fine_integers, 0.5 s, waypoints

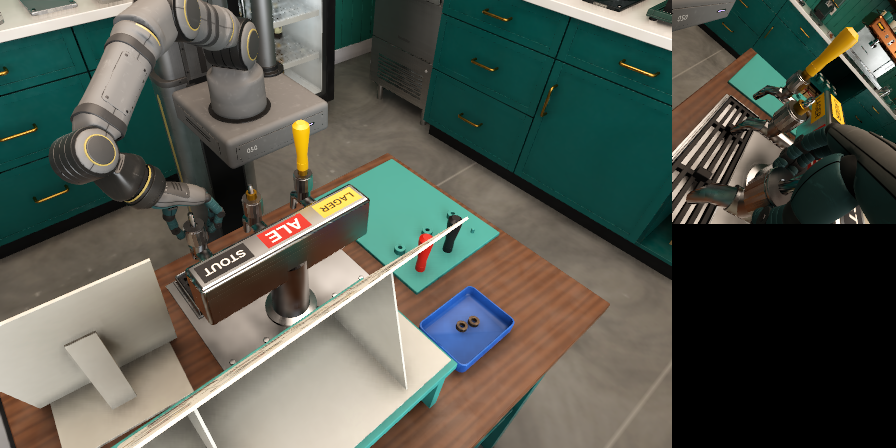R 418 -292 204, 0 0 -100, 24 97 0, 36, tips 12 15 105, 20 64 106, 5 63 105. Base. Camera 968 -458 747, -54 46 -71, 63 77 2
41809,-29179,20424,-3803,-31182,-27,3610,1245,1458,10479,1964,6377,10576,542,6280,10546,0,0,0

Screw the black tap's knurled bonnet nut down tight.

41898,-29253,20513,-14165,-28013,-23,2827,1245,1358,10479,1971,5647,10586,541,5239,10551,10,-4,0
